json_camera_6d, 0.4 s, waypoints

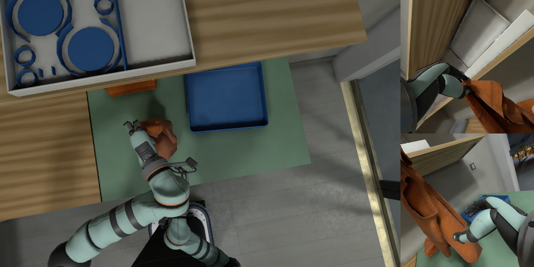R -106 143 945, -60 -73 35, 79 -61 8, 50, tips 12 8 104, 17 71 105, 3 71 105. L -159 -16 679, -37 -43 82, 44 70 57, 0, tips 13 -41 102, 18 -48 106, 3 -45 103. Base. Camera 1244, 0 -11 -99
{"right": {"position": [-0.106, 0.143, 0.945], "rotation": [-0.157, -0.317, -0.935, 0.788, -0.611, 0.075], "gripper": 0.050, "thumb": [0.012, 0.008, 0.104], "index": [0.017, 0.071, 0.105], "middle": [0.003, 0.071, 0.105]}, "left": {"position": [-0.159, -0.016, 0.679], "rotation": [0.820, -0.568, 0.068, 0.438, 0.699, 0.566], "gripper": 0.000, "thumb": [0.013, -0.041, 0.102], "index": [0.018, -0.048, 0.106], "middle": [0.003, -0.045, 0.103]}, "base": [0.000, 0.000, 0.000]}

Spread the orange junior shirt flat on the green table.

{"right": {"position": [-0.106, 0.143, 0.945], "rotation": [-0.156, -0.317, -0.935, 0.788, -0.611, 0.075], "gripper": 0.050, "thumb": [0.012, 0.008, 0.104], "index": [0.017, 0.071, 0.105], "middle": [0.003, 0.071, 0.105]}, "left": {"position": [-0.159, -0.015, 0.679], "rotation": [0.820, -0.569, 0.068, 0.438, 0.698, 0.566], "gripper": 0.000, "thumb": [0.017, -0.067, 0.085], "index": [0.016, -0.024, 0.092], "middle": [0.004, -0.037, 0.099]}, "base": [0.000, 0.000, 0.000]}
